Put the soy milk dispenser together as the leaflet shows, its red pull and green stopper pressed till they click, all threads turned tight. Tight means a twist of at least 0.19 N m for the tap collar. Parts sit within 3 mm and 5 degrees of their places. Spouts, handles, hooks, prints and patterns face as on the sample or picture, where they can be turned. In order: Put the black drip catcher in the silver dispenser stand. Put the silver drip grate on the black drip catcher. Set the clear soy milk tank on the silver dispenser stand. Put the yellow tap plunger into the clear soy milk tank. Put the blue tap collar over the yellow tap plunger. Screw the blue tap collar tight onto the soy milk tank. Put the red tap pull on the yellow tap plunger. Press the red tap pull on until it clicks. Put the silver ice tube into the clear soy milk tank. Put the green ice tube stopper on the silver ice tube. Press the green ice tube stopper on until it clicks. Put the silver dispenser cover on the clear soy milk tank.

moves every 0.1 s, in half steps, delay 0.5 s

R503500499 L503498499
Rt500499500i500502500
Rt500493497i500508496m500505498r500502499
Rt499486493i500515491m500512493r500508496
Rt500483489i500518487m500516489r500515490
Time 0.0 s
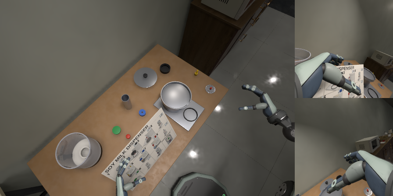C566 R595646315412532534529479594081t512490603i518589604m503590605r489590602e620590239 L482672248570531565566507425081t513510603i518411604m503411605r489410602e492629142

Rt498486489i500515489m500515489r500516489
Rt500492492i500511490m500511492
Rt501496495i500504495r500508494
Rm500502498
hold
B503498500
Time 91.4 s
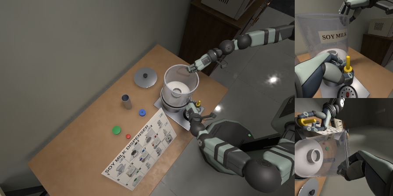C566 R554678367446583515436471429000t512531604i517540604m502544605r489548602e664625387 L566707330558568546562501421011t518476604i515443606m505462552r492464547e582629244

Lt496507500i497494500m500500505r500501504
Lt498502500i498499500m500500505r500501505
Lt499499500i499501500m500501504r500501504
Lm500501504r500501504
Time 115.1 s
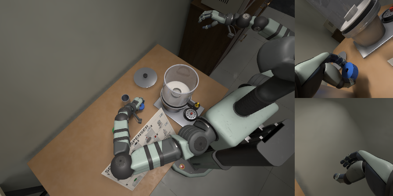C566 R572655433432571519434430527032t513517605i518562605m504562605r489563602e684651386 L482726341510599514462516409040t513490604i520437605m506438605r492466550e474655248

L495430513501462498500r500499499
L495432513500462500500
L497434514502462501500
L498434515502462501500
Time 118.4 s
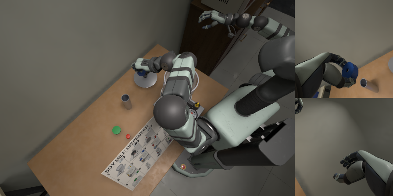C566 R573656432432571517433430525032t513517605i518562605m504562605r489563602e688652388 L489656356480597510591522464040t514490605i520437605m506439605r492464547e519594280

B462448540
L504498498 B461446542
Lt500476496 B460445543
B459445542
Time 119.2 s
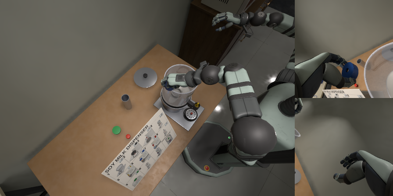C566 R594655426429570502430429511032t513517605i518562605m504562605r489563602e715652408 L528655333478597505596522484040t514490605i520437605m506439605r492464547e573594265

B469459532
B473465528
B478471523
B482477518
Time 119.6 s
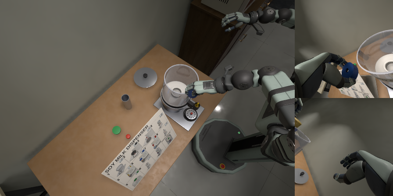C566 R606655425429570493430429502032t513517605i518562605m504562605r489563602e728652422 L552655324478597502597522496040t513490605i520437605m506439605r492464547e605594262

B487484513
Lt503476496i498511498 B493491507
hold
hold
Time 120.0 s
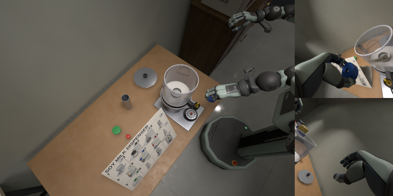C566 R615655425430570487430429496032t513517605i518562605m504562605r489563602e736651432 L571655320478597500597522505040t513490605i520437605m506439605r492464547e628594263

hold
hold
hold
hold
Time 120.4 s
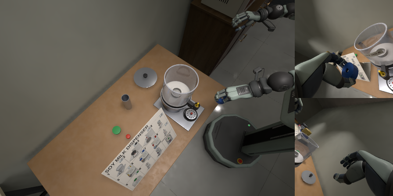C566 R618655425430570484430429493032t513517605i518562605m504562605r489563602e738651435 L578655319478597500597522509040t513490605i520437605m506439605r492464547e634594263

hold
Lt500476496i499511498
hold
hold
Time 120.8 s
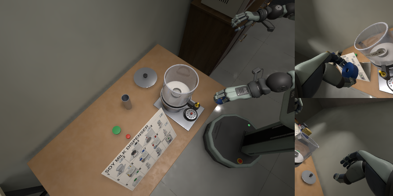C566 R617655425431570484430429493032t513517605i518562605m504562605r489563602e739652435 L577655318478598500597522509040t514490605i520437606m506439605r492464547e634594263

R468496473507494496500t500498500i500502500m500502500r500501500 L495522508500486500500e506494546
R434494449514486489500 L487546517500470500500e503496591
R415496438519484485500 L479558523499464498500e501504606
R411496435520482487500 L478560521499464498500e497514604
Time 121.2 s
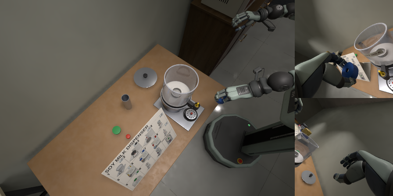C566 R618655425430570484430429493032t513517605i518562605m504562605r489563602e739652435 L577655319478597500597522509040t514490605i520437606m506439605r492464547e634594263

R413494430521482492500 L480556517500464500500e498520601
R417494429522480493500 L485554517502466499500e504528599
R419494428525480494500 L486552519502466499500e500538597
R418496431525480494500 L484552520500466500500
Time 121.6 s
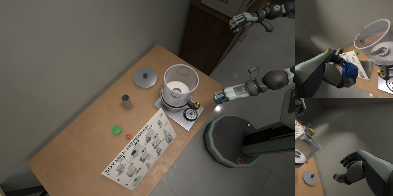C566 R609655418436575485427434484035t513515605i518563605m504563605r489563602e726636435 L576662321478598496595522522040t513490605i520437606m506438605r492464547e635594279

R414496432524480497500 L482556521500466500500
R414496432525480498500 L483556518500466500500
R414496432526478500500 L489550512500470500500
R417496432526478500500 L496542505500476500500
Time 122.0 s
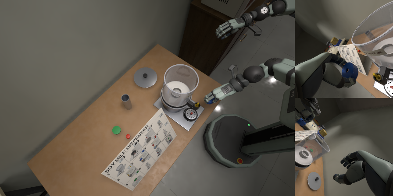C566 R590655403443582488426444463036t513515605i518564605m504564605r489564602e703623428 L571675326481598490586521547040t513490605i520437606m506438605r492464547e635600300

R418498431525476503500 L502530499500486500500
R422502433525476506500 L502518496500494500500
R442514449523480507500 L502508496e501508509
R466524469518484505500 L501502497
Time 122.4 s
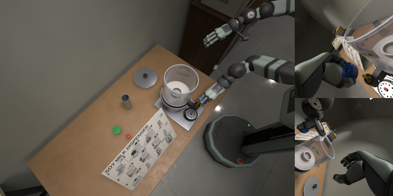C566 R571655389447585495432455442036t513515605i518564605m504564605r489564602e681618415 L568687331485598486571521567040t513490605i520437606m506438605r492464547e630612315

R487524487510490505500
R499518498
R503510501
hold
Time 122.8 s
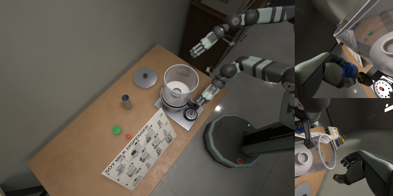C566 R553656374446584501446466423036t513515605i518564605m504564605r489564602e662622400 L567693331486598484564521574040t513490605i520437606m506438605r492464547e629617318

hold
hold
hold
hold
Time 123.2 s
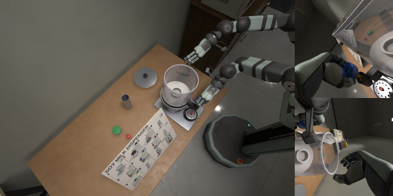C566 R550661372443582503451470418036t513515605i518564605m504564605r489564602e659624399 L567693331486598484564521573040t513490605i520437606m506438605r492464547e629617318

R504520491t500505500i500496500m500497500r500497500
R505542485t500506500i500495500m500495500r500496500 Lt502476495m499511496
R505552485t500506500i500495500r500496500
R504552491t500505500i500494500m500495500r500496500e489526509
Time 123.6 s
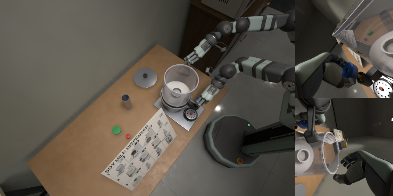C566 R550661372443582503451470418036t513515605i518564605m504564605r489564602e659624399 L567693331486598484565521573040t513490605i520437606m506438605r492464547e629617318

R502548496502500499500t500505500i500494500m500495500r500496500e489528509
R502540499t500505500i500494500r500496500
R503522498t500505500i500494500m500495500r500496500
Rt500505500i500494500m500495500r500496500
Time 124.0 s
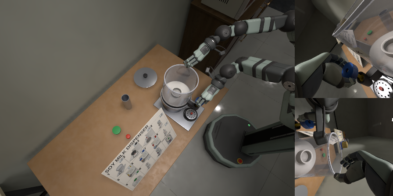C566 R550669370443582503451470418027t513520605i518559605m504559605r489560602e659626400 L567693331486598484565521573040t513490605i520437606m505439605r492464547e629617318

R503500498t500501500i500494500m500495500r500496500
Ri500494499m500495500r500496500
R501500497i500494499m500495500r500496500
Ri500495500m500495500r500496500
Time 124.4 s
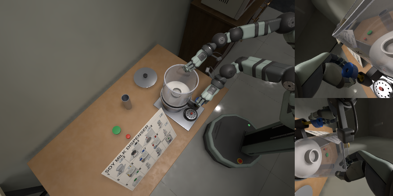C566 R550677370444583504451470418015t513526605i518552606m504554605r489555602e658629401 L567693331486598484565521573040t513490604i520437606m505439605r492464547e629617318

Rm500495500r500496500
Rt500503499i500499500m500499500r500495500
R503500498t502519494i499492496m500497498r500493500
Rt504533484i498484490m500493495r501495498
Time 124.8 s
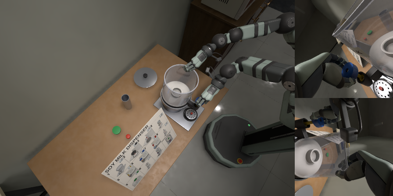C566 R550678370444583504451470418007t513526605i518544605m504547605r489550602e658630401 L567693331486598484565521573040t513490604i520437606m505439605r492464547e629617318

R502502499t507541474i498480487m501490494r501492496
Rr502491496
Rt507539475i498480488m500491495r501491496
Rt507538476
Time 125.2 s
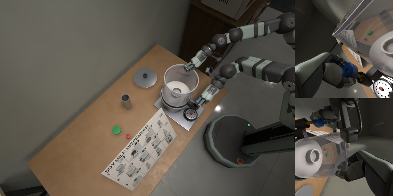C566 R550678370444583504451470418002t512527605i518540605m504544605r489547603e657630401 L567693331486598484565521573040t513490604i520437606m505439605r492464547e629617318

Rr501490495
hold
R501500497
hold
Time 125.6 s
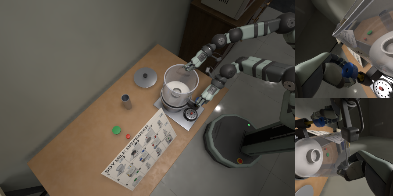C566 R550678370444583504451471418000t512531603i517539604m507542603r489548603e657630401 L567693331486598484565521573040t513490604i520437606m505439605r492464547e629617318

hold
hold
Rt508538476m498490495
Lt500476495m500510497
hold
Rm501492495
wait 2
R499500498498502501500 L501502497
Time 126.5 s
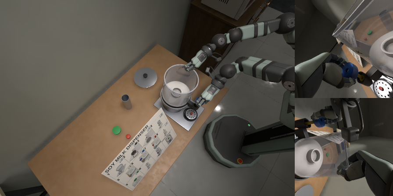C566 R550678370444583504452471417000t512531604i517539604m503542604r489547602e657630401 L567693331486598484565521573040t513490604i520437606m505438605r492464547e629617318

L501506497502500499500
L501510497503500501500
L501512497
L501512497
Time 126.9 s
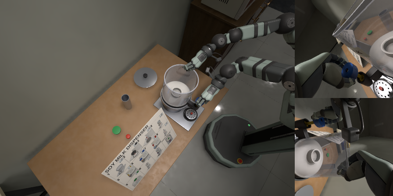C566 R551678370444583504452471417000t511530604i517539604m501542604r488547602e657630401 L567693331486598484565521573040t512490604i520437606m505438605r492464547e629617318

L501510497502500499500t503477496m500511497
L501510494
L501510494503500501500
L501510497
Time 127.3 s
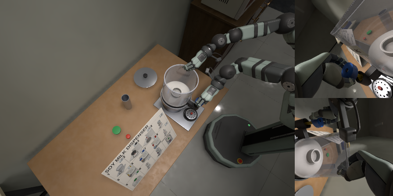C566 R550678370444583504452471418000t511530604i517539604m502542604r488547602e657630401 L567695331486598485564521574040t512490604i520437606m505438605r492464547e628617318

L500510500
L500510500
Rt509538476i498481488m503491494 L501512497
L502512496
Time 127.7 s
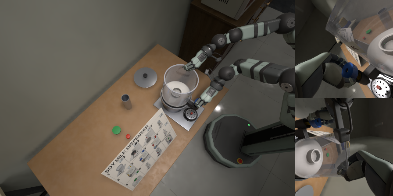C566 R550678370444583504452471418000t511530604i517539604m502542604r488547602e657630401 L567698331486598486564519574040t513490604i520437606m505438605r492464547e627618318

L501510497
L502510499
L501510497
L501510497
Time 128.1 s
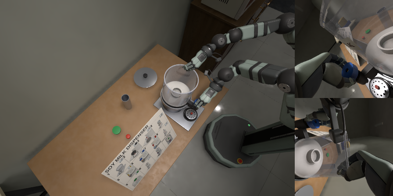C566 R550678370444583504452471418000t511530604i517539604m501542604r488547602e657630401 L567700331486598487564519574040t513490604i520437606m505438605r492464547e626619318

L501510497
L502512499
L502512499
L501510497
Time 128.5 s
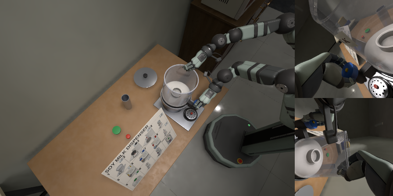C566 R550678370444583504452471418000t511530604i517539604m502542604r488547602e657630401 L567703331486598487565519574040t513490604i520437606m505438605r492464547e625621319

R501500497 L501510497
R501500497500500500500 L501498497
Ri498482489m503490494r502490495 L502498499
hold
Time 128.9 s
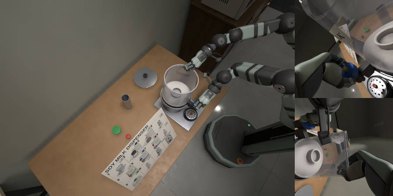C566 R550678370444583504451471418000t511530604i517539604m502542604r488547602e657630401 L567705331486598486564519574040t513490604i520437606m505438605r492464547e624622319

hold
hold
hold
L499500498500508500500t502475494i499513497m500512496
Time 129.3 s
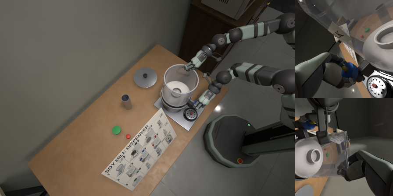C566 R550678370444583504452471417000t511530604i517539604m501542604r489547602e657630401 L567706331486598487564519574040t513490604i520436606m505438606r492464547e624622319

L501500497500520500500t502473494m500513496
L501500497500544500500
L501500497500566500500
Rt510538476m503489493 L502502496501578502500
L502502496501580502500
L502502499500580500500
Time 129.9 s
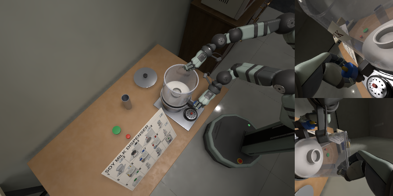C566 R550678370444583504452471417000t511530604i517539604m501542604r489547602e657630401 L567706331485598488570519569040t513490604i520437606m505438606r492464547e624620318

L502502499500578500500
L501502497500578500500
R502500496 L501502497500574500500
L501502497500556500500
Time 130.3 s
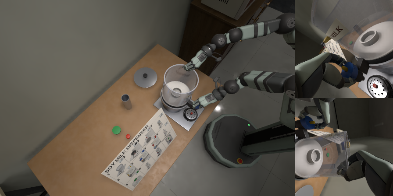C566 R550678370444583504452471417000t512530604i517539604m503542603r489547602e657630401 L567706331480598497595520523040t513489604i521436605m505438606r492464547e624610305

L501502497500538500500
R503498501500500500500 L503498501500500500500
hold
hold
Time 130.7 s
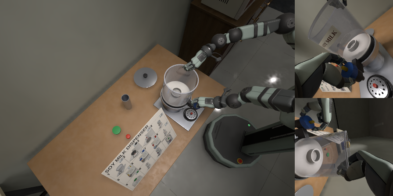C566 R550678370444583504452471417000t512530604i517539604m503542603r489547602e657630401 L566706331482598508592520467040t513489604i521436605m505438606r492464547e617606283

hold
hold
hold
L501500502500508500500
